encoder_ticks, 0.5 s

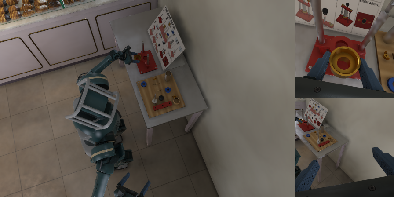R joints 118 124 -51 116 -32 93 -47, 176 -397 545, 69 60 -40, 72 -55 43, 110. L joints -23 27 41 112 -124 57 -24, 387 510 112, 79 3 -61, 3 -100 -1, 57. Torso joints 440. Base. Camera 193 -478 1819, 10 35 -93, 97 -26 1
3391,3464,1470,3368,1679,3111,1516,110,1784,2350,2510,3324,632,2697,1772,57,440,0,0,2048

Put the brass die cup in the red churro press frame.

3391,3464,1470,3368,1679,3111,1515,110,1787,2347,2516,3322,619,2692,1782,48,440,0,0,2048
